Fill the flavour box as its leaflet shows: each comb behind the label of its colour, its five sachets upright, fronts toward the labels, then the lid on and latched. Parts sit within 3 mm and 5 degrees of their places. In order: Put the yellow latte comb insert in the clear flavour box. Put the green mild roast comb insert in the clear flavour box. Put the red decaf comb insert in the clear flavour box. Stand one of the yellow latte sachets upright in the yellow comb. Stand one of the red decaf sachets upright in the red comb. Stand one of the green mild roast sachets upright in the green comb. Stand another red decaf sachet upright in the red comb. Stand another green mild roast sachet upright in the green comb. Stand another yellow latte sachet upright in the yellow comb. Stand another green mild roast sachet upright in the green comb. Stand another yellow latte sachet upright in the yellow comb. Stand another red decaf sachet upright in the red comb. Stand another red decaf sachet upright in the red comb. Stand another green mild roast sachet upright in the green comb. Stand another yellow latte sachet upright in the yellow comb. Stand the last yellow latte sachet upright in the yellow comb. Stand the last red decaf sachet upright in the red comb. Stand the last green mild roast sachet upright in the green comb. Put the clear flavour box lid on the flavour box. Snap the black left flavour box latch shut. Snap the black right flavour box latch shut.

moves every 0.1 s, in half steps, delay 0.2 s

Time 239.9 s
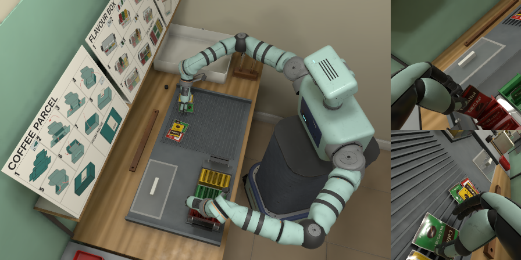C558 R500822486502600510475510404056t513505605i518573606m504574606e565768541 L511799352504599516595501470000t513468604i517456605m503458605e602756316

L503496501t500491497m500503499
hold
hold
R504496499
hold
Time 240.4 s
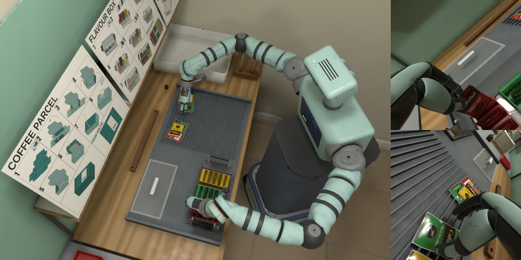C558 R500822486502599510475510404056t513505605i518573606m504574606e565768541 L511798352503599516595501470000t513468604i517456605m503458606e602756316

hold
R502496499
hold
R502502499 L502498499504506505500
R502512499499498498500 L504500499511514511500
R503516501501498497500 L505504496513514512500
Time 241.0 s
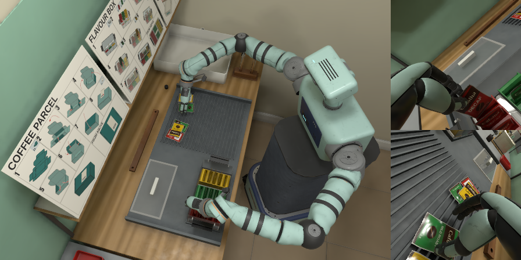C558 R500822486502600510475510404056t513505605i518573606m504574606e565768541 L511798352502599517595503468000t513468604i517456605m503458606e603756316

R503514501 L505506496507508508500
R503512503 L504508499
R504512509 L503514501
R504508509 L503512501
L502504499496500500500
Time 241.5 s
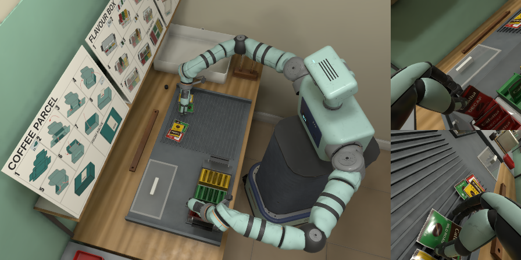C558 R500827486503599510476511404056t513505605i518573606m504574606e565770540 L511801352498597522592511462000t513468604i517456605m503458606e605760315

L501500497494500500500
L502498499
Ri500501500
hold
Rm500500499
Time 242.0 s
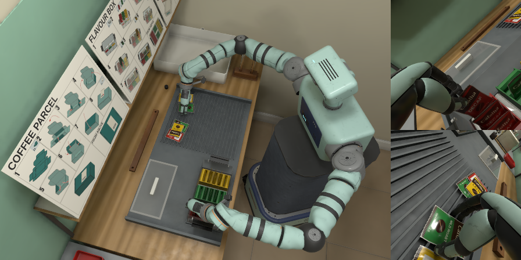C558 R500828487503599510476511404056t513505605i518573606m503574606e566771541 L511803351498598519592509462000t513468604i517456605m503458606e604761315

Rt500505500i500495500m500494500
R503498497t500511500i500489500m500489500 L504496500499500503500
R502498493t500511500i500489500m500488500 L504500500497500503500
R500496494t500501500i500499500m500499500 L505504502
R500496496502500499500t500506499i500497499m500498499 L504506505494500502500
R502498493t501512498i500493499m500496499 L505506507491500504500
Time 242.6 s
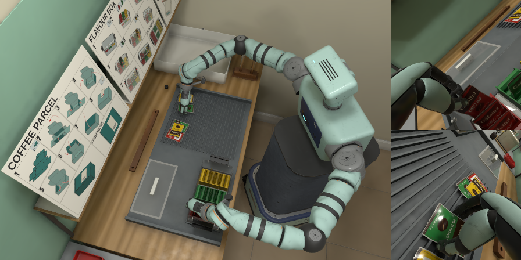C558 R500828486503599510475511404040t513512605i518565606m503566606e565771540 L511803351497598518592510462000t513468604i517456605m503458606e605761315

R502498493503500501500t501514498i500491499 L504504511487500505500
R502496493504500500500t501509499i500494500 L505504513484500504500t499492497
R500498494504500499500t500503500m500497500 L505502513484500504500
R500498494504500499500t500501500i500498500m500497500 L505502513486500503500
Rt499500500i500499500m500497500 L505500509491500504500
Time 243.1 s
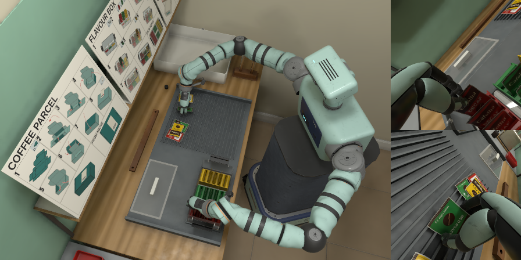C558 R500828485504599513475513404023t513523603i518558605m503561605e564771539 L512805354494599509592509461000t513468604i517456605m503458606e605760315

R503496497 L504498505
Rm500498500
hold
hold
Rt500499500
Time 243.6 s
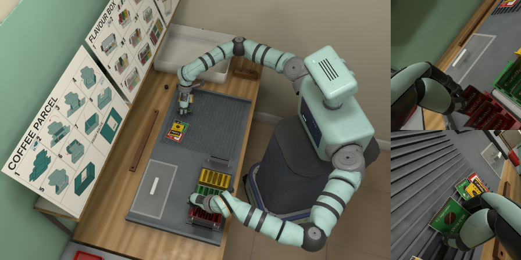C558 R500828484504599514476515404021t513523603i518557605m503557605e563771538 L512806355492600502592508461000t513468604i517456605m503458606e604759315

hold
R503498501t500496501i500503500m500503500 L504498500
hold
L504498499
Rt500497501i500502501m501503501
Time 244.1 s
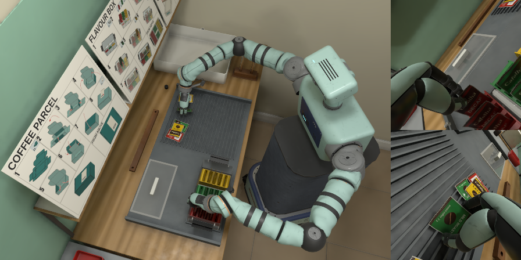C558 R500828484504599514476515404022t513522604i518557605m503557605e563771538 L512806355492600502592508461000t513468604i517456605m503458606e604759315

Rt500498500
Ri500501500m501503501
hold
Rt500502500i500497500m500500501 Lt500493498i500504498
R504496499496500501500t500505500i500495500m500495500 Lt500497499i500502499m500502499
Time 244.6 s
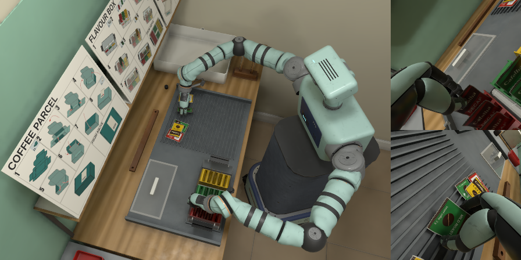C558 R500828484504599514475515404029t512518604i518560606m504560605e563771538 L513806355492600502592508461000t513468604i517456605m503458606e604759315

R504494499493500503500 L500496500499500498500t500501500i500499500m500499500
R504492500489500504500t500505500i500494500m500494500 Lt500501500
R504492500487500505500t500504500i500495500m500494500 Lt500501500i500498500m500498500
R505494502486500503500t500504500i500495500m500494500 Lt500502500i500497500m500497500
R503492503486500503500t500504500i500494500m500494500 Lt500504500i500496500m500496500
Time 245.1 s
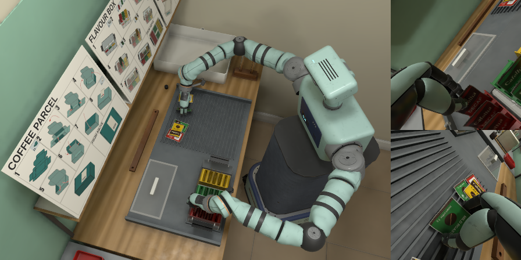C558 R500827484502600508475508403019t513523604i518554606m504555606e565772540 L512806355493600502592507461002t513470605i517455605m503457606e604759315

Rt500504500i500494500m500494499 L502490499t500503500i500496500m500495500
R502496499496500501500t500504500i500494500m500494499 L503478501t500501500m500494500
Rt500504500i500494500m500494500 L503462501t500499500
Rt500504500i500495500m500495500 L502450499m500498499
R503496501t500505500m500496500 L504442499
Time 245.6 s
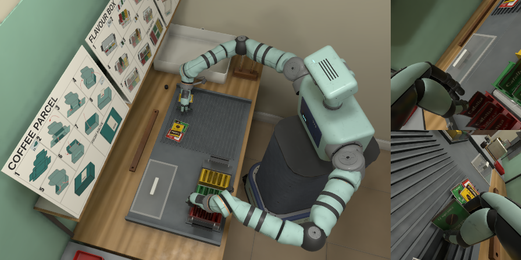C558 R500827484500600500475500403005t513529604i518546606m503547605e567773542 L512803355493600502592507460010t513473605i517451605m503451606e604757315

Rt500501500i500497499m500499500 L504440499
Rt501507498i499494498m500498499 L503456501
Rt501513494i499490496m500496497 L503480501
Rt502518493i499490496m500495497 L502494499
hold
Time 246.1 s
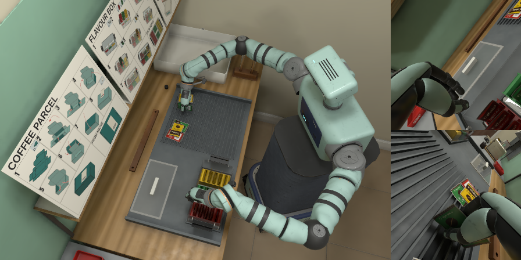C558 R500827484500600500475500403001t513530605i518542605m503544606e567773542 L512791355493600502592507461010t513472605i517450605m503450605e604752315

Ri498489495m501494497 Lt500501500i500498500m500499500
R505468490505498507500 L501490521505486492500t500506500i500493500m500494500
R509430478513494517500 L499478548516466479500
R515422460524490530500 L499470565522454473500
R521438443533486541500 L499470566523452470500
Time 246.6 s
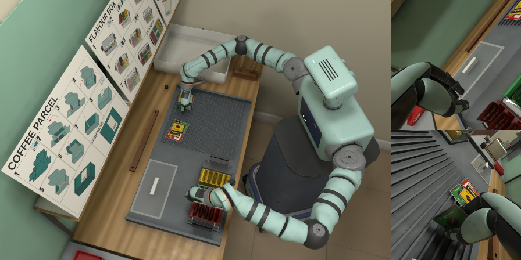C558 R500824483498600501476501403000t513531604i520541605m504543605e567772542 L512790357495600503593505465012t513473605i517448605m503448605e603751316

R522452434539482547500 L499472565523452470500
R523458430540482549500 L499472565523452470500
R523458430539482552500 L499472566523452470500
R522458432539482552500t503517494m500493497 L499472566521452471500
R520460435540482551500 L501472566522452473500
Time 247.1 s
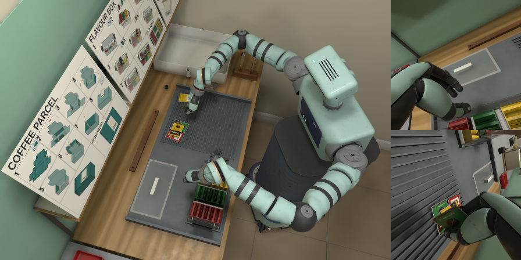C558 R503808469460587528484524404000t512531604i521540605m504544605e563762540 L512783376517595527598481507022t513478605i518443605m503444605e592743327

R520462435540482551500 L501472566524452472500
R522462432540482551500 L501472566523452470500
R522462432540482551500 L503472565523452470500
R520462435540482551500t504518493 L503474565523450470500
R519462437540482549500 L504476567524452472500e485478551
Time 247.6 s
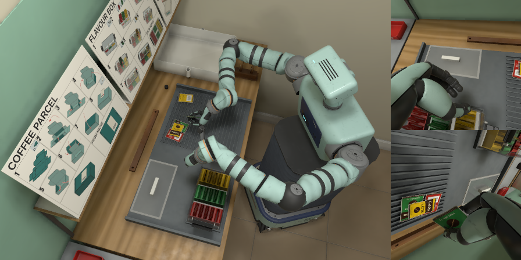C558 R507797451421543543482551416000t513531605i521540605m504543606e553763523 L512776395523580556576450541022t513478605i518443605m503444605e584735341

R519462437540482551500 L506488568519460478500e486488544
R518464440539482552500 L508506567513472484500
R514474456526488535500 L507512547507486491500
R506488483512494515500 L504504518
R503496497503498503500
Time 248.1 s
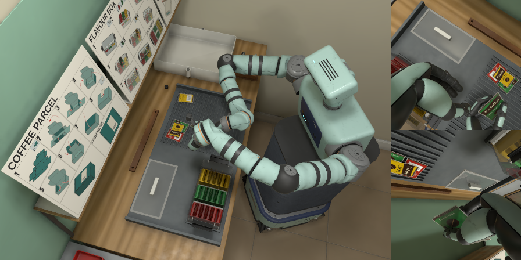C558 R511785432407481532464567435000t513531605i521540605m504543605e546766501 L512773416514562577541426553022t513478605i518443605m503444605e580731354

L504496500500500500500
hold
hold
hold
hold
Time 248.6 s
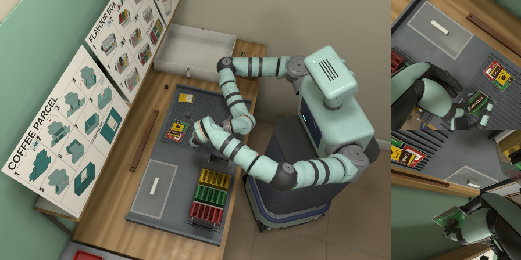C558 R511784431407478530463568437000t513531605i521540605m504543605e546766501 L512773417513562577540425553022t513478605i518443605m503444605e580731354

R501498502t505518493i495489495m500493496
hold
hold
L500502506499502498500t500498500i500501500m500501500
L499508513498506494500t500494500i500505500m500505500
L501514521
